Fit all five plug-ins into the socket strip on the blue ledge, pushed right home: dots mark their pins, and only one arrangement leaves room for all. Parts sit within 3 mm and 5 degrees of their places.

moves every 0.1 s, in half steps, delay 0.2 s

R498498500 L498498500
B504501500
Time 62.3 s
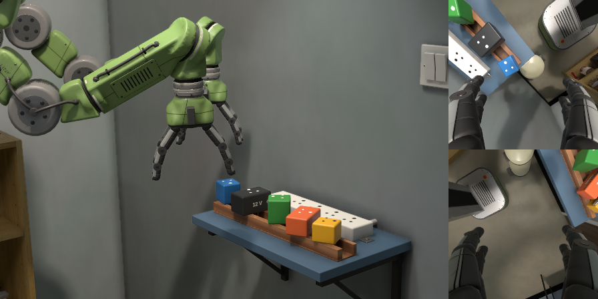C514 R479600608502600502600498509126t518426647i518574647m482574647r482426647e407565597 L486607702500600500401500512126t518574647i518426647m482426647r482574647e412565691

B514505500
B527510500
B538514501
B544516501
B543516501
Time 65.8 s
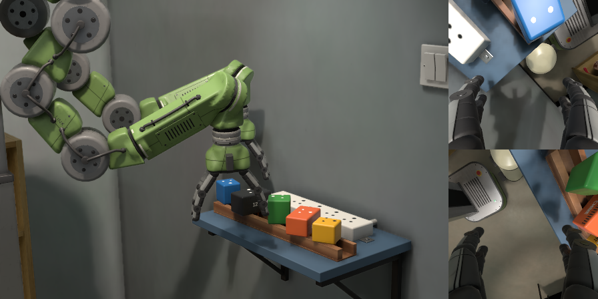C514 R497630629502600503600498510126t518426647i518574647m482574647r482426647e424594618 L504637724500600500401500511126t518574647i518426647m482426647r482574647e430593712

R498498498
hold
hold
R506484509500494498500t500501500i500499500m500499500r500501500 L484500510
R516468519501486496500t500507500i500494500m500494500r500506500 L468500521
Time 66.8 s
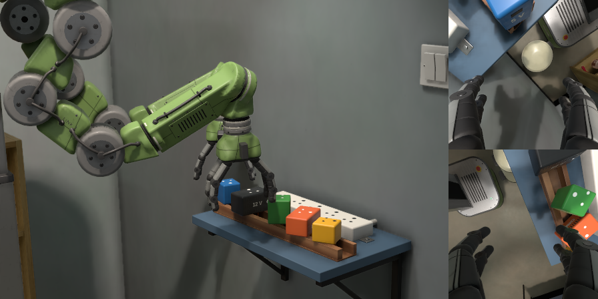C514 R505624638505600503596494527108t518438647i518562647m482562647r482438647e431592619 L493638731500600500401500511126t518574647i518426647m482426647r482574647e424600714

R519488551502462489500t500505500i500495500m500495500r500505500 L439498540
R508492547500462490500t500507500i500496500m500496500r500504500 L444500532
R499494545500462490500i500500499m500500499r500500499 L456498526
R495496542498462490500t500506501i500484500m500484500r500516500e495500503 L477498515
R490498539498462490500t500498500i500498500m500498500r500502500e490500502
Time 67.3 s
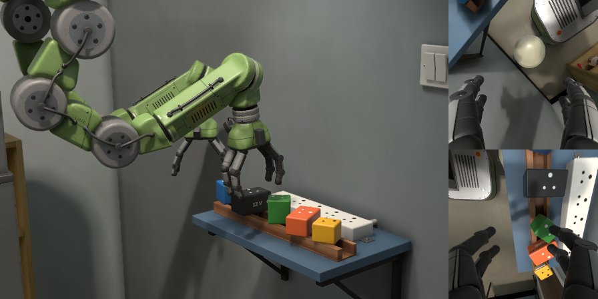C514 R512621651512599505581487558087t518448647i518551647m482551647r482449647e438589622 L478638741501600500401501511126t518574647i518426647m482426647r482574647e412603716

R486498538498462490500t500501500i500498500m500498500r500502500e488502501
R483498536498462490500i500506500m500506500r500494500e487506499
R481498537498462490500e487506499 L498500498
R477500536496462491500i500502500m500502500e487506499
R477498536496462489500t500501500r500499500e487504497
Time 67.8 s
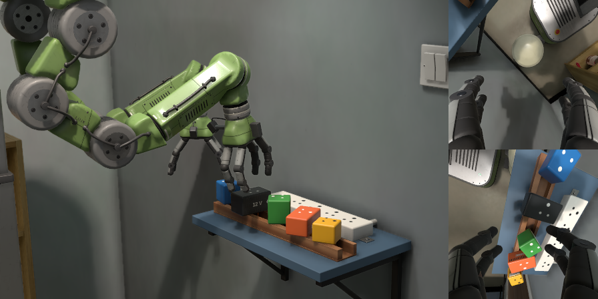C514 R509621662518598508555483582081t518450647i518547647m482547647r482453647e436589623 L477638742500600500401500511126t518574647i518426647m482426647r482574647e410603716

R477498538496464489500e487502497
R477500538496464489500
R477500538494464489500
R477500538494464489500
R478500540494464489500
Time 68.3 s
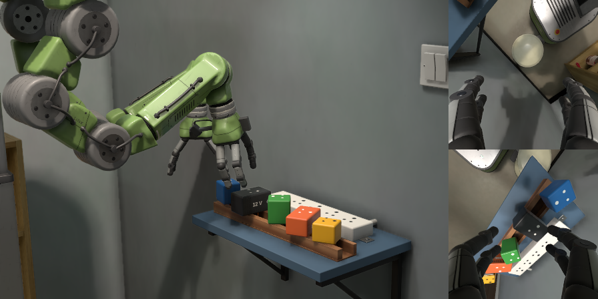C514 R504621672524596510523484596081t518451647i518548647m482548647r482451647e432590622 L477638742500600500401500511126t518574647i518426647m482426647r482574647e410603716

R478500541494462489500
R481500545492462490500
R484502548492464490500
R484504550491466488500
R487504552492468490500
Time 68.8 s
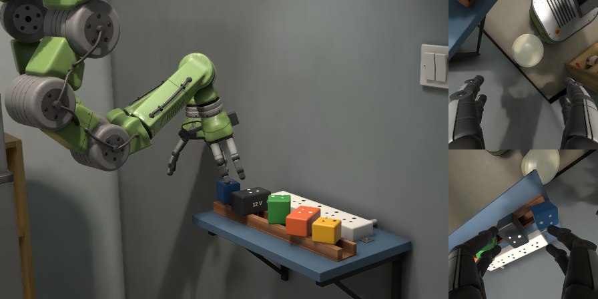C514 R499621683530595512488491599081t518451647i518548647m482548647r482451647e431590623 L477638742500600500401500511126t518574647i518426647m482426647r482574647e410603716

R488504552494472491500
R493508542496478493500
R496512531497484495500
R497508517
R497500505500496498500
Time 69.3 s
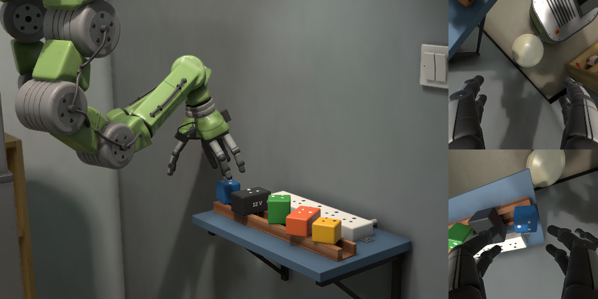C514 R496623696534593514464499593081t518451647i518548647m482548647r482451647e433591627 L477638742500600500401500511126t518574647i518426647m482426647r482574647e410603716

R498500498
hold
hold
hold
R499516496t500505500i500495500m500495500r500505500
R499536494502502500500
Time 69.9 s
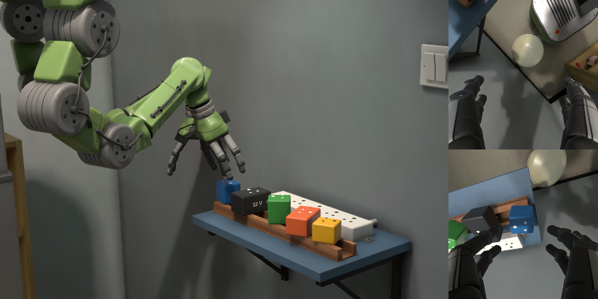C514 R496624697535593515461500592081t518451647i518548647m482548647r482451647e433591628 L477638742500600500401500511126t518574647i518426647m482426647r482574647e410603716

R499548494
R497548497t500502500i500495500m500495500r500505500
R498540498t500502500i500495500m500495500r500505500
R498530500t500502500i500495500m500495500r500505500
R498516500t500504500i500495500m500495500r500505500
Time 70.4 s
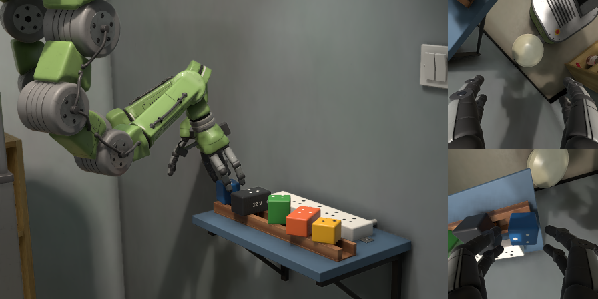C514 R496633696535592515462500593071t518456647i518543647m482543647r482456647e432595626 L477638742500600500401500511126t518574647i518426647m482426647r482574647e410603716

Rt500505500i500495500m500495500r500505500
Rt500505500i500495500m500495500r500505500
R500498498t500505500i500495500m500495500r500505500
Rt500505500i500495500m500495500r500505500
Rt500505500i500495500m500495500r500505500
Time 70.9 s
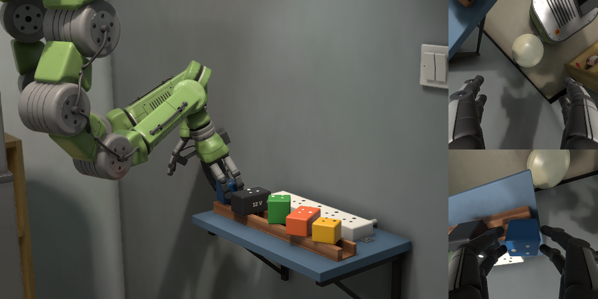C514 R496637697535592515462500592059t518461647i518536647m482536647r482464647e432596625 L477638742500600500401500511126t518574647i518426647m482426647r482574647e410603716

Rt500505500i500495500m500495500r500505500
Rt500506500i500499500m500499500r500501500
R498496498500498500500t500504499i500494499m500494499r500506499
R498480498500492500500t500510497i500484496m500484496r500516496
R500458498500486500500t500515495i500475492m500475492r500524492
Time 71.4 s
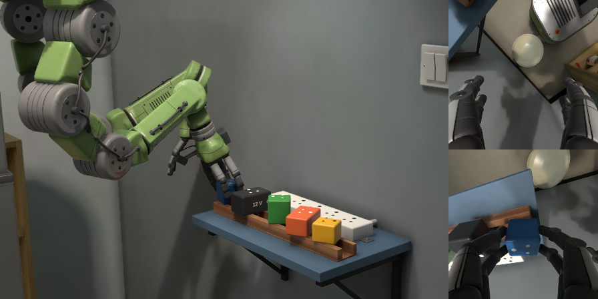C514 R496637697535592515462500592049t518468647i518532647m482533647r482467647e432596625 L477638742500600500401500511126t518574647i518426647m482426647r482574647e410603716

R500440498500476500500t500517495i500474492m500474492r500525492
R502432498500470500500m500475493
R509434494500464500500t500516496i500476493r500524493
R520442490500462500500
R533456483500460500500
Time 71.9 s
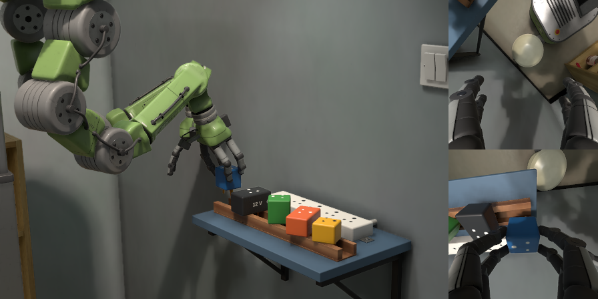C514 R497624696532592521445499583046t518469646i518531646m482531646r482469646e432593625 L477638742500600500401500511126t518574647i518426647m482426647r482574647e410603716

R543468481500460500500
R547480480500460500500
R547488480500460500500
R546494478500460500500
R546496478500460498500
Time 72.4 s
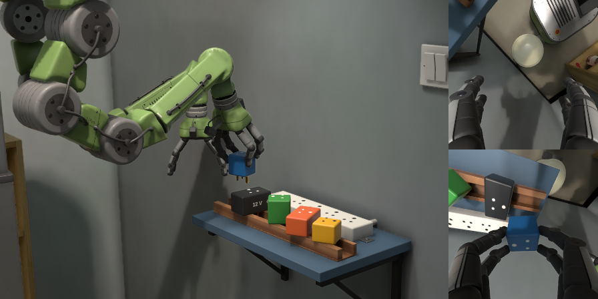C514 R507616692521593531419499558046t518469646i518531646m482531646r482469646e438588627 L477638742500600500401500511126t518574647i518426647m482426647r482574647e410603716

R544498478500460498500
R544498478500460498500
R545498480500460498500
R543496481500460500500e551470508
R545496480500460500500e553466507 Le502500500
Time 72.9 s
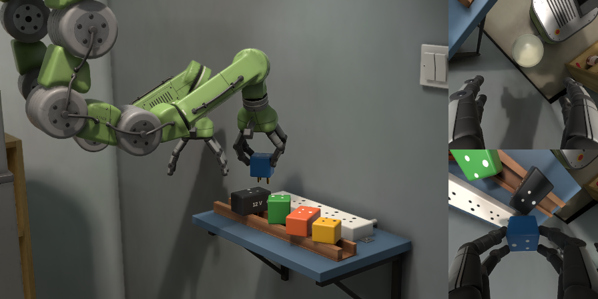C514 R519616687509593537403499526046t518469646i518531646m482531646r482469646e448584630 L477638742500600500401500511126t518574647i518426647m482426647r482574647e410603716

R545498480500462498500
R547498480500462498500
R547496480500460498500
R548496477500460498500
R550500477500460500500
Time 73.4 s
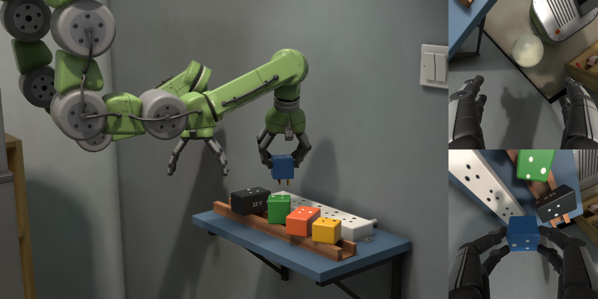C514 R531616682495593538401499490046t518469646i518531646m482531646r482469646e462577632 L477638742500600500401500511126t518574647i518426647m482426647r482574647e409603716

R554502476500460498500
R556506476500462498500
R549520479500464498500e569478508
R537532484500468498500e559496508
R519538492502476498500e536510507
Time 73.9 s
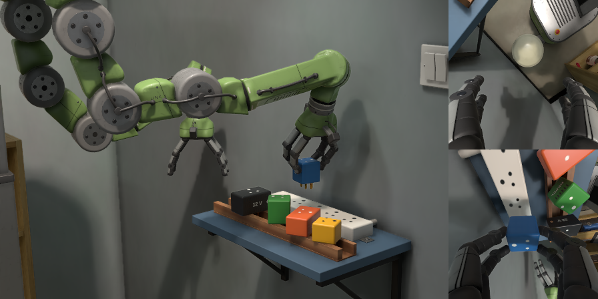C514 R545617676482593533411499455046t518469646i518531646m482531646r482469646e480566634 L477638742500600500401500511126t518574647i518426647m482426647r482574647e409603716

R505534497502484498500e519512504
R498520498500492498500
R496504501
R496498501
hold
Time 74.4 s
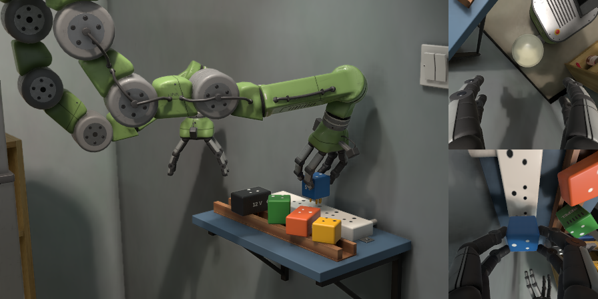C514 R549626675477593530419499441046t518469646i518531646m482531646r482469646e489567635 L477638742500600500401500511126t518574647i518426647m482426647r482574647e409603716

hold
hold
R496496501
R494494501
hold
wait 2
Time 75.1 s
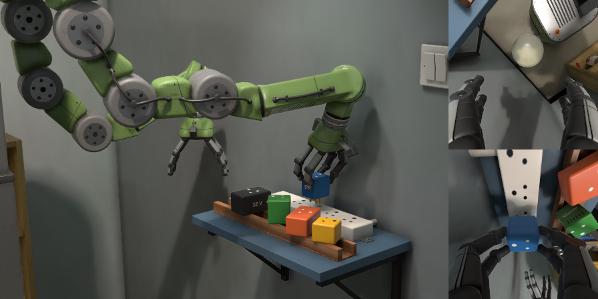C514 R549626675477593530419499441046t518469646i518531646m482531646r482469646e488567635 L477638742500600500401500511126t518574647i518426647m482426647r482574647e409603716

R498502500500498500500
R498508500
R498514500
R498516498502500500500
R496518499
R496516499
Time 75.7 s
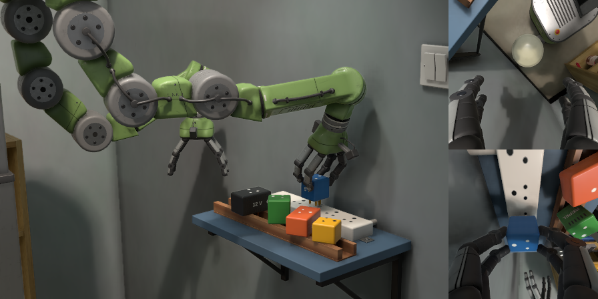C514 R549627675477593530420499441046t518469646i518531646m482531646r482469646e488568635 L477638742500600500401500511126t518574647i518426647m482426647r482574647e409603716

R496510501
hold
L498498500
hold
R496502499t500518495i500472491m500472491r500528491
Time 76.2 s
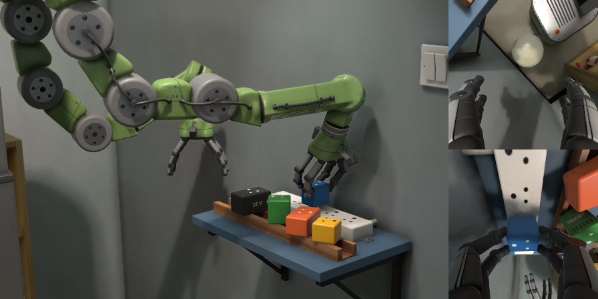C514 R549631675477592531419500441046t518469646i518531646m482531646r482469646e488569635 L477638742500600500401500511126t518574647i518426647m482426647r482574647e409603716

R496510499t500522493i500467488m500467488r500532488
R498518498i500466487r500533488
R498524500m500466487
R496526501t500522493
R496522501
R496518499
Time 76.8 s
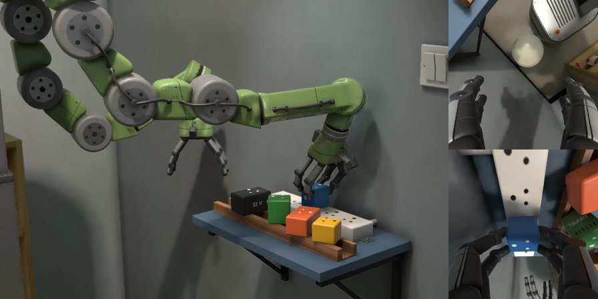C514 R549633675477592531419500441045t518469646i518530646m482530646r482469646e489570635 L477638742500600500401500511126t518574647i518426647m482426647r482574647e409603716

R496508499
R496498499
R496496501
hold
hold
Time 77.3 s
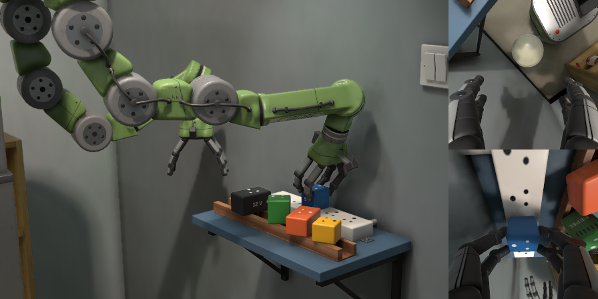C514 R549633675477592531419500441045t518469646i518530646m482530646r482469646e489570635 L477638742500600500401500511126t518574647i518426647m482426647r482574647e410603716

hold
R496496501t500517495i500475492m500475492r500526492
R498494500t500506499i500491499m500491499r500509499
R498492500t500499500i500501500m500501500r500499500
R496490501t500499500i500501500m500501500r500499500
R496480499501504496500t500498500i500501500m500501500r500499500
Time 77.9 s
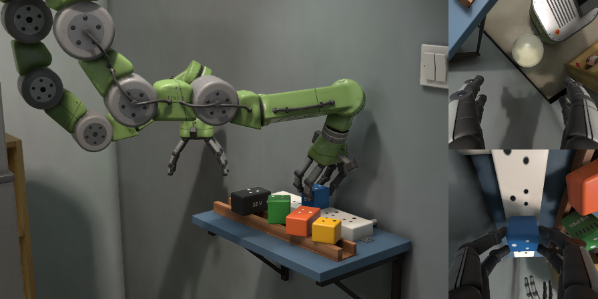C514 R549633675477592531419500441047t518468646i518531646m482531647r482469646e488570635 L477638742500600500401500511126t518574647i518426647m482426647r482574647e409603716

R496470499500510492500t500498500i500501500m500501500r500498500
R493464497499516486500t500495500i500505500m500505500r500495500
R489462496496520482500
R482464494493522479500
R477468489489524478500
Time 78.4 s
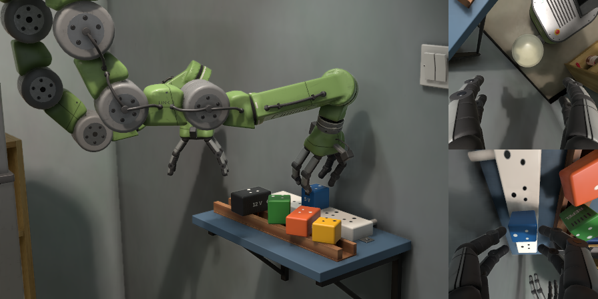C514 R548627675487594532415506448055t518464646i518535647m482535647r482465647e484572634 L477638742500600500401500511126t518574647i518426647m482426647r482574647e409603716

R474476485483524479500r500499500
R472482485480524482500i500501500m500501500
R472490485477524487500
R470494484476524491500
R470496484474524495500
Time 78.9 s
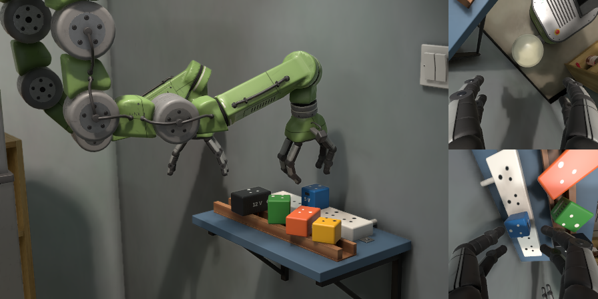C514 R543620671511597520408517465060t518462646i518538646m482538647r482462646e468579633 L477638742500600500401500511126t518574647i518426647m482426647r482574647e409603716

R470498482473526498500
R472500482474526502500
R470500482475526507500
R467498478478526511500
R466500477483528514500
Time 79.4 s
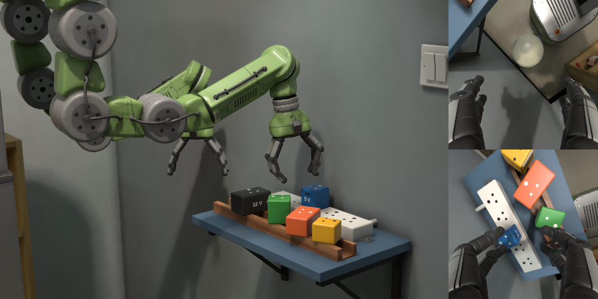C514 R536620666515599494402514484060t518462646i518538646m482538647r482462646e461579635 L477638742500600500401500511126t518574647i518426647m482426647r482574647e410603716

R464502475487526515500
R464504475493524514500
R471512478496518509500
R480516484497514507500
R488512492
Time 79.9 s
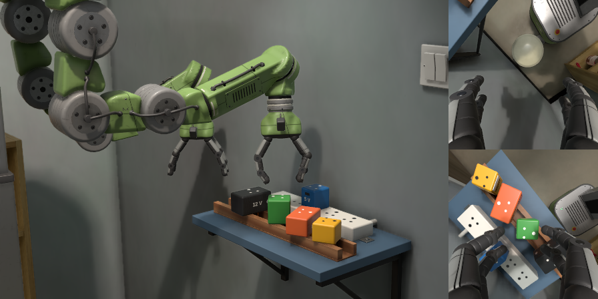C514 R527621660501598481400502506060t518462646i518538646m482538647r482462646e460575636 L477638742500600500401500511126t518574647i518426647m482426647r482574647e410603716

hold
hold
hold
R500512498
R500528498
R500538498
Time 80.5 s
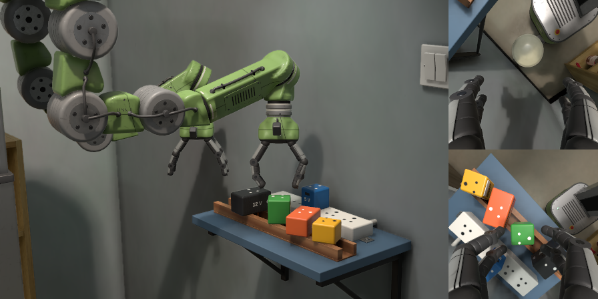C514 R526623658498598480401500510060t518462646i518538646m482538647r482462646e459575635 L477638742500600500401500511126t518574647i518426647m482426647r482574647e410603716

R500538498
R498532500
R498522500
R498510498
hold
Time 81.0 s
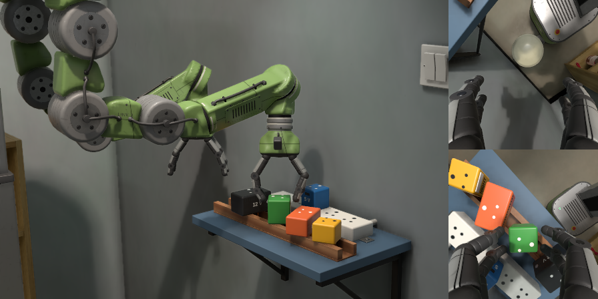C514 R526632658497598480401499510060t518462646i518538646m482538647r482462646e459581635 L477638742500600500401500511126t518574647i518426647m482426647r482574647e410603716

hold
hold
Rt500505500i500495500m500495500r500505500
hold
Ri500495500m500495500r500505500
Rt500504500i500495500m500495500r500505500
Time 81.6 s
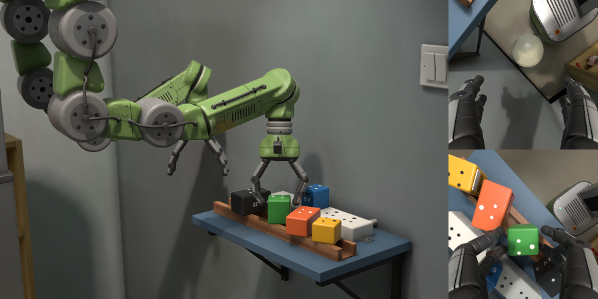C514 R526633658498598480400500510059t518463646i518537646m482537647r482463646e459582635 L477638742500600500401500511126t518574647i518426647m482426647r482574647e410603716

Rt500504500i500495500m500495500r500505500
Rt500501500i500499500m500495500r500501500
Rt500505499i500492498m500492498r500508498
Rt500511498i500483496m500483496r500517496
R498500500t500517496i500475493m500476493r500525493
Ri500477493
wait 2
R498478500
R500458500502502500500
R502450500502514500500
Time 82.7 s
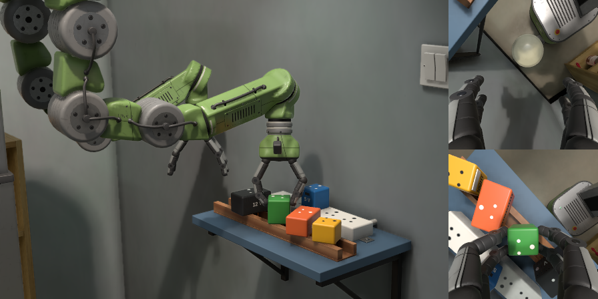C514 R526633658498598480401500510046t518469646i518531646m482531646r482469646e459582635 L477638742500600500401500511126t518574647i518426647m482426647r482574647e410603716

R502456502500526500500
R504460501500534500500e520462506
R506464501500538500500e520458506 Le502500500
R506470501500538500500e522462506
R506472501498538500500e522468506 Le502502502
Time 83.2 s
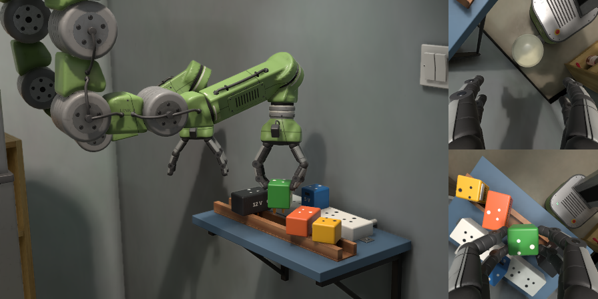C514 R527623658495598481403500525046t518469646i518531646m482531646r482469646e462575636 L477638742500600500401500511126t518574647i518426647m482426647r482574647e409603716

R508472500500538500500e522476506
R509476502500540500500e523480503 Le502502502
R509478502500540500500
R511480502500538500500e521476504 Le502502502
R511480502500538500500
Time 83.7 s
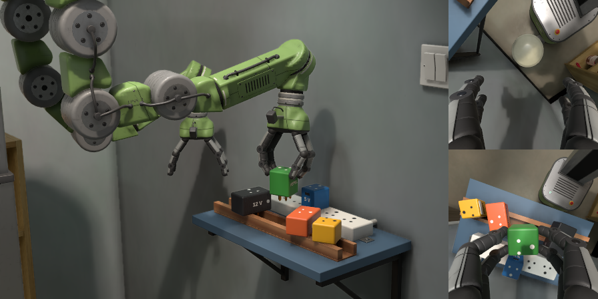C514 R529616659488598484418500557046t518469646i518531646m482531646r482469646e467567637 L477638742500600500401500511126t518574647i518426647m482426647r482574647e409603716

R511480502500538498500
R513484501500538498500
R515484503500538500500
R515486503500538500500e525486501 Le502502502
R515488503500538500500e523490501
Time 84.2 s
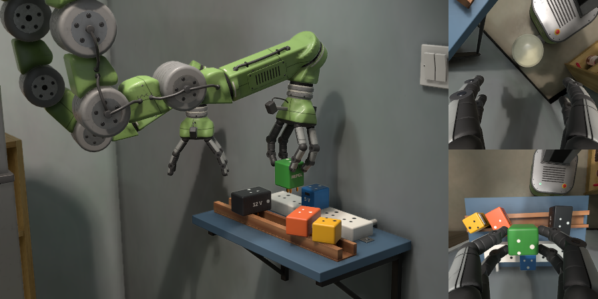C514 R532612659484598488443500582046t518469646i518531646m482531646r482469646e472563637 L477638742500600500401500511126t518574647i518426647m482426647r482574647e409603716

R515490503500538500500e522496499
R515490503502540498500e520496500
R515494503502540498500e520496498
R517494503500538500500e520496500
R517496504500538500500e523500501
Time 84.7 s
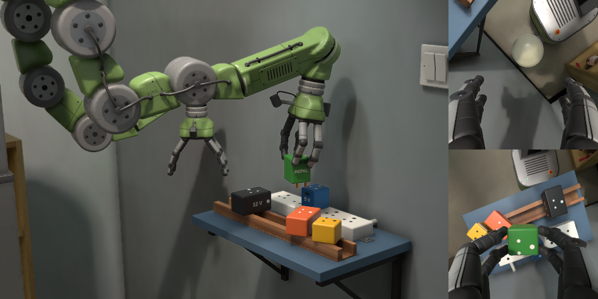C514 R537609661481598495475500597046t518469646i518531646m482531646r482469646e477560637 L477638742500600500401500511126t518574647i518426647m482426647r482574647e409603716

R517496504500538500500e520502500
R517498503500538498500e518500498
R517496504500538498500e516498499
R517496504502540498500e516502499
R517498503502540500500e516502499
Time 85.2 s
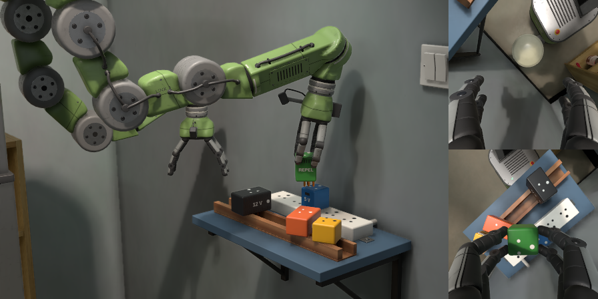C514 R542609662480598502510500600046t518469646i518531646m482531646r482469646e482560636 L477638742500600500401500511126t518574647i518426647m482426647r482574647e409603716

R517498504500538500500
R519500504500538500500
R520502506500538498500e516508499
R519504504500540498500e514506499
R522504506500540500500
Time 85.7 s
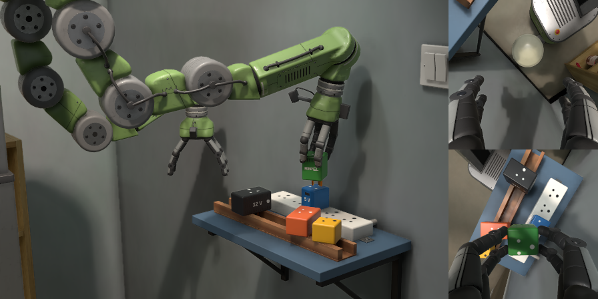C514 R548609663482598509544500590046t518469646i518531646m482531646r482469646e486561636 L477638742500600500401500511126t518574647i518426647m482426647r482574647e409603716

R521506504500538500500
R519510504502534498500
R515516505502530498500
R509516504500524498500
R504514501500518500500
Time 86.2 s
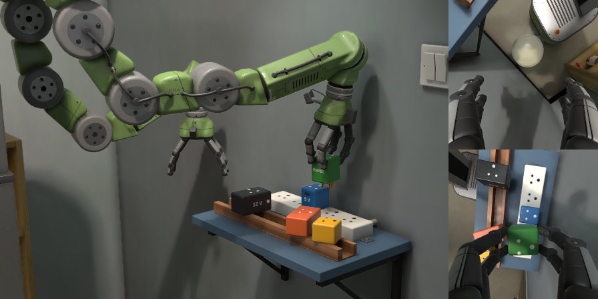C514 R554612665486598514571500570046t518469646i518531646m482531646r482469646e489564635 L477638742500600500401500511126t518574647i518426647m482426647r482574647e409603716

hold
hold
R496496501500500498500
hold
hold
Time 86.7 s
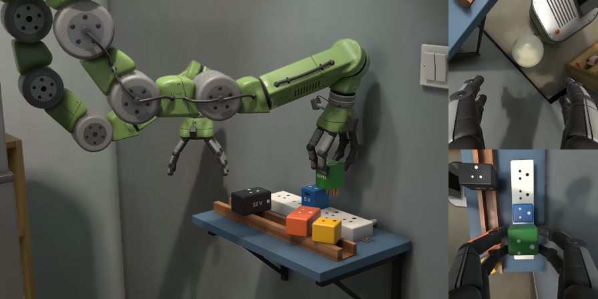C514 R556615665488598516580500560046t518469646i518531646m482531646r482469646e490568635 L477638742500600500401500511126t518574647i518426647m482426647r482574647e409603716

R498508498
R498518498502500502500
R498522498
R498524498
R498524498
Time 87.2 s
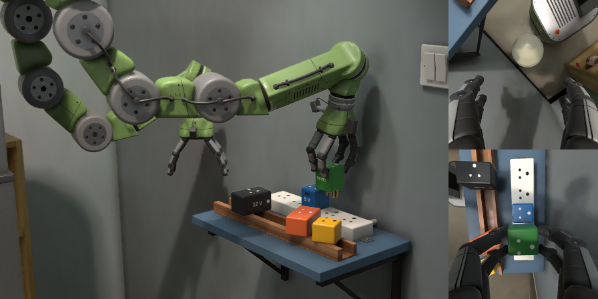C514 R556617665488598516580500560046t518469646i518531646m482531646r482469646e490569635 L477638742500600500401500511126t518574647i518426647m482426647r482574647e409603716

R498524498
R498524500
R496524501
R496520501
R498514498
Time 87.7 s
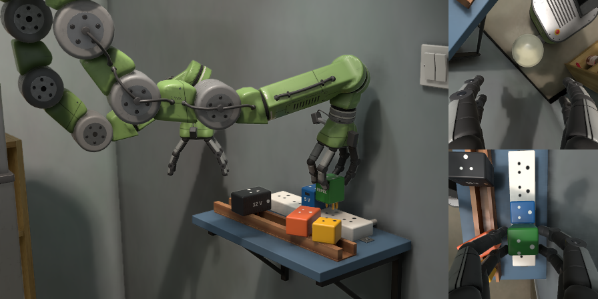C514 R556624665487598517580500560046t518469646i518531646m482531646r482469646e490573635 L477638742500600500401500511126t518574647i518426647m482426647r482574647e409603716

R498514498
R496514501
R496510501
hold
R498506498
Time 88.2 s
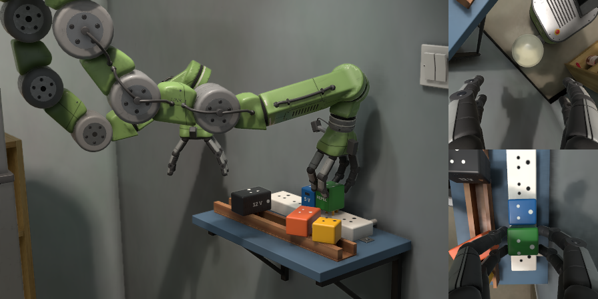C514 R556629665488598517580500560046t519469646i518531646m482531646r482469646e489575635 L477638742500600500401500511126t518574647i518426647m482426647r482574647e409603716

hold
R498508498t500520494i500472492m500472491r500529491
R496516499t500532487i500457481m500457480r500544480
R496528499t500536483i500451475m500451474r500550474
R496534499
R498536498
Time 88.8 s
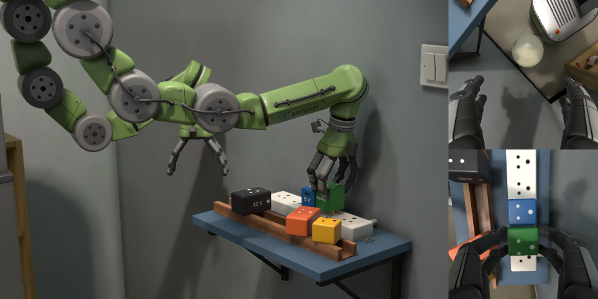C514 R556629665488598517580500560045t519469646i518530646m482530646r482469646e490575635 L477638742500600500401500511126t518574647i518426647m482426647r482574647e410603716

R496536499t500535485i500451474
R498530498
R496514499
R496500499
R496498501
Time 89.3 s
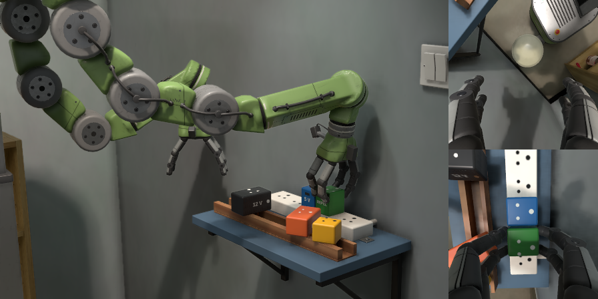C514 R556632665488598517580499560044t519470645i518530646m482530646r482470645e490576635 L476637742500600500401500511126t518574647i518426647m482426647r482574647e410603716

hold
hold
R496498501t500527491i500461484m500461484r500539484
R496496501t500509498i500485497m500485497r500514497
R496494501t500499500i500500501m500500501r500500501
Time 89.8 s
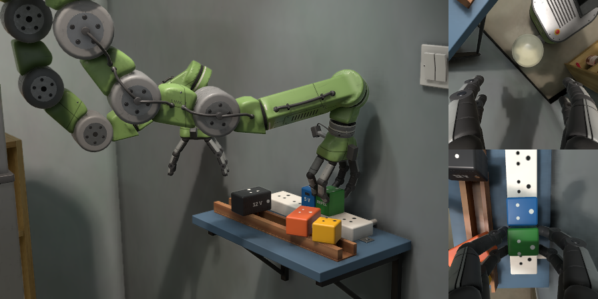C514 R556632665488598517580500560044t519470645i518530646m482530646r482470645e489576635 L477638742500600500401500511126t518574647i518426647m482426647r482574647e410603716

R496494501t500499500i500501500m500501500r500499500
R496488499500494498500t500499500i500501500m500501500r500499500
R496482499501486496500t500499499i500501499m500501499r500499499
R495476497503478493500t500494500i500505500m500506500r500495500
R493476495502472491500t500488501i500512500m500512500r500488500
